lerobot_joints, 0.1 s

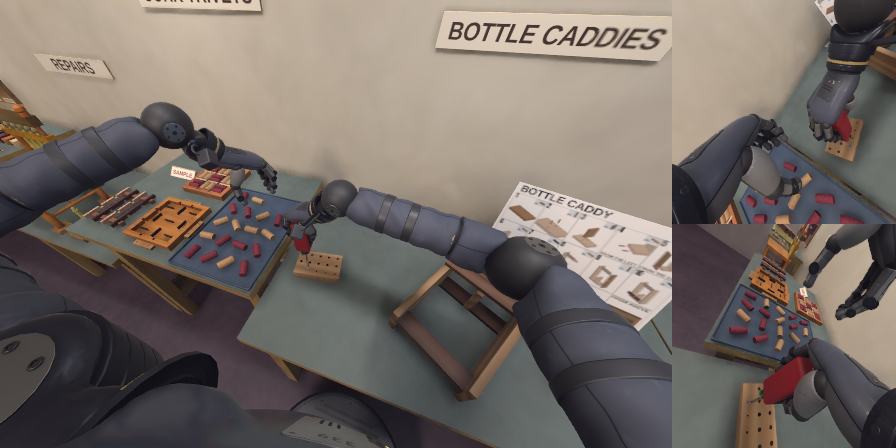R joints 76 -6 -87 78 68 -51 14, 455 251 201, -1 7 -100, 30 95 7, 31, tips -7 23 121, 22 65 124, 6 73 125, -12 71 122, -27 68 109. L joints 86 87 -77 115 94 -61 0, 470 359 313, 0 -1 -100, -88 48 0, 59, tips 15 -10 124, 21 -83 125, 4 -83 125, -13 -83 121, -27 -86 109. Torso joints 761. Base. Head 20 47. Camera 123 26 673, 64 23 -73, 34 -94 0
{"right_j1.pos": 76.2, "right_j2.pos": -5.6, "right_j3.pos": -87.0, "right_j4.pos": 78.4, "right_j5.pos": 68.4, "right_j6.pos": -51.1, "right_j7.pos": 14.0, "right_grip.pos": 32, "right_thumb_x.pos": -6.6, "right_thumb_y.pos": 22.9, "right_thumb_z.pos": 120.6, "right_index_x.pos": 22.4, "right_index_y.pos": 65.2, "right_index_z.pos": 123.8, "right_middle_x.pos": 6.5, "right_middle_y.pos": 72.9, "right_middle_z.pos": 124.7, "right_ring_x.pos": -11.6, "right_ring_y.pos": 71.4, "right_ring_z.pos": 121.6, "right_little_x.pos": -27.4, "right_little_y.pos": 68.3, "right_little_z.pos": 109.4, "left_j1.pos": 85.9, "left_j2.pos": 86.8, "left_j3.pos": -77.4, "left_j4.pos": 115.0, "left_j5.pos": 94.1, "left_j6.pos": -60.8, "left_j7.pos": -0.5, "left_grip.pos": 61, "left_thumb_x.pos": 15.4, "left_thumb_y.pos": -9.7, "left_thumb_z.pos": 124.2, "left_index_x.pos": 21.2, "left_index_y.pos": -83.2, "left_index_z.pos": 125.3, "left_middle_x.pos": 3.7, "left_middle_y.pos": -83.2, "left_middle_z.pos": 125.3, "left_ring_x.pos": -13.0, "left_ring_y.pos": -83.4, "left_ring_z.pos": 121.3, "left_little_x.pos": -27.4, "left_little_y.pos": -85.8, "left_little_z.pos": 109.5, "t1.pos": 761.4, "forward.pos": 0.0, "left.pos": 0.0, "turn_left.pos": 0.0, "pan.pos": 19.8, "tilt.pos": 47.0}

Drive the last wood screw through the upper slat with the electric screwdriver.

{"right_j1.pos": 75.3, "right_j2.pos": -5.8, "right_j3.pos": -87.4, "right_j4.pos": 77.4, "right_j5.pos": 68.7, "right_j6.pos": -50.9, "right_j7.pos": 13.8, "right_grip.pos": 17, "right_thumb_x.pos": 8.5, "right_thumb_y.pos": 55.2, "right_thumb_z.pos": 112.9, "right_index_x.pos": 20.9, "right_index_y.pos": 51.1, "right_index_z.pos": 118.8, "right_middle_x.pos": 5.4, "right_middle_y.pos": 58.8, "right_middle_z.pos": 119.9, "right_ring_x.pos": -11.3, "right_ring_y.pos": 70.0, "right_ring_z.pos": 121.2, "right_little_x.pos": -27.3, "right_little_y.pos": 68.8, "right_little_z.pos": 109.4, "left_j1.pos": 85.9, "left_j2.pos": 86.5, "left_j3.pos": -77.4, "left_j4.pos": 114.5, "left_j5.pos": 94.3, "left_j6.pos": -60.8, "left_j7.pos": -0.7, "left_grip.pos": 61, "left_thumb_x.pos": 15.5, "left_thumb_y.pos": -9.2, "left_thumb_z.pos": 124.2, "left_index_x.pos": 21.1, "left_index_y.pos": -83.4, "left_index_z.pos": 125.3, "left_middle_x.pos": 3.8, "left_middle_y.pos": -83.9, "left_middle_z.pos": 125.3, "left_ring_x.pos": -13.0, "left_ring_y.pos": -84.2, "left_ring_z.pos": 121.3, "left_little_x.pos": -27.9, "left_little_y.pos": -86.0, "left_little_z.pos": 108.8, "t1.pos": 760.7, "forward.pos": 0.0, "left.pos": 0.0, "turn_left.pos": 0.0, "pan.pos": 19.8, "tilt.pos": 47.0}
